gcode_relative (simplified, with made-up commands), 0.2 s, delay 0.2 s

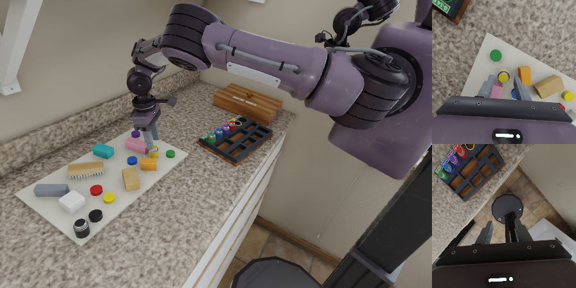R 268 -78 291, 0 0 -100, -39 -92 0, 48. L 560 341 77, -14 -11 -98, -65 76 0, 44. Base. Camera -37 670 577, 56 -59 -59, -65 -75 13

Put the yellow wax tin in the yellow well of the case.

T2 G91 G1 X-0.3 Y0.2 Z-8.0
